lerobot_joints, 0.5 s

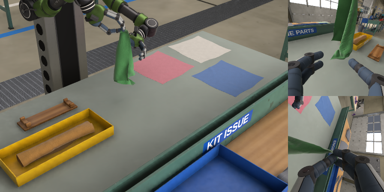R joints -7 -10 133 14 -105 -32, 474 -75 1166, 63 62 -47, 34 32 88, 0, tips 0 -6 144, 12 2 145, -12 2 146. L joints 16 -18 85 73 -99 -16, 386 73 959, 64 -72 -26, -75 -66 0, 54, tips 0 36 146, 12 -35 147, -12 -35 147. Torso joints 811. Base. Camera 1497 -982 1724, -59 60 -54, 71 71 2
{"right_j1.pos": -6.5, "right_j2.pos": -10.3, "right_j3.pos": 133.5, "right_j4.pos": 13.9, "right_j5.pos": -105.0, "right_j6.pos": -31.8, "right_grip.pos": 0, "right_thumb_x.pos": 0.0, "right_thumb_y.pos": -6.3, "right_thumb_z.pos": 144.5, "right_index_x.pos": 11.5, "right_index_y.pos": 2.1, "right_index_z.pos": 145.0, "right_middle_x.pos": -11.5, "right_middle_y.pos": 1.9, "right_middle_z.pos": 145.9, "left_j1.pos": 15.6, "left_j2.pos": -17.6, "left_j3.pos": 85.1, "left_j4.pos": 73.3, "left_j5.pos": -99.1, "left_j6.pos": -15.6, "left_grip.pos": 43, "left_thumb_x.pos": 0.0, "left_thumb_y.pos": 35.9, "left_thumb_z.pos": 145.7, "left_index_x.pos": 11.5, "left_index_y.pos": -34.9, "left_index_z.pos": 146.6, "left_middle_x.pos": -11.5, "left_middle_y.pos": -34.9, "left_middle_z.pos": 146.6, "t1.pos": 810.6, "forward.pos": 0.0, "left.pos": 0.0, "turn_left.pos": 0.0}

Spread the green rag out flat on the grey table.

{"right_j1.pos": -6.5, "right_j2.pos": -10.3, "right_j3.pos": 133.6, "right_j4.pos": 13.9, "right_j5.pos": -105.0, "right_j6.pos": -31.8, "right_grip.pos": 0, "right_thumb_x.pos": 0.0, "right_thumb_y.pos": 24.5, "right_thumb_z.pos": 123.8, "right_index_x.pos": 11.5, "right_index_y.pos": -20.4, "right_index_z.pos": 131.9, "right_middle_x.pos": -11.5, "right_middle_y.pos": -22.2, "right_middle_z.pos": 131.1, "left_j1.pos": 9.8, "left_j2.pos": -5.8, "left_j3.pos": 76.7, "left_j4.pos": 71.5, "left_j5.pos": -102.5, "left_j6.pos": -12.5, "left_grip.pos": 32, "left_thumb_x.pos": 0.0, "left_thumb_y.pos": 29.5, "left_thumb_z.pos": 145.2, "left_index_x.pos": 11.5, "left_index_y.pos": -28.7, "left_index_z.pos": 146.4, "left_middle_x.pos": -11.5, "left_middle_y.pos": -28.8, "left_middle_z.pos": 146.4, "t1.pos": 810.6, "forward.pos": 0.0, "left.pos": 0.0, "turn_left.pos": 0.0}
